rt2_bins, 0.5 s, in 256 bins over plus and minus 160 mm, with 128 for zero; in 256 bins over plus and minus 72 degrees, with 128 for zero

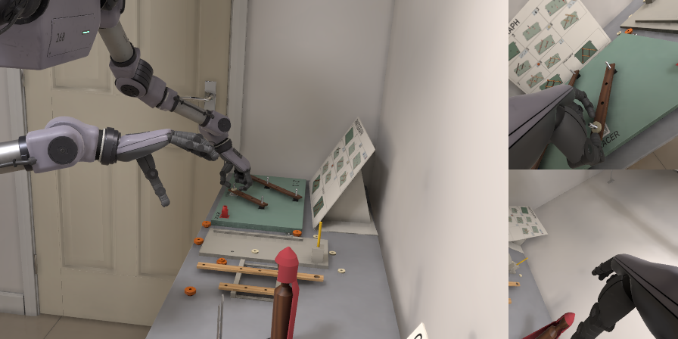R 351 -149 346, 70 8 -71, 60 48 64, 96, tips 15 -12 123, 26 105 124, 5 106 125, -16 106 122, -40 102 103. L 339 645 36, -10 5 -99, -100 0 10, 15, tips 15 -25 108, 23 -67 109, 5 -43 74, -11 -40 65, -27 -38 59. Base. Camera 561 -1111 690, -9 95 -31, 99 11 6

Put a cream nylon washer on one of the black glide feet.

0 128 128 128 128 128 128 0 128 128 128 128 128 128 128 128 128 128 128 128 128 128 128 135 102 155 128 127 125 215 128 128 128 128 128 128 128 128 128 128 128 128 128 128 128 128 128 128
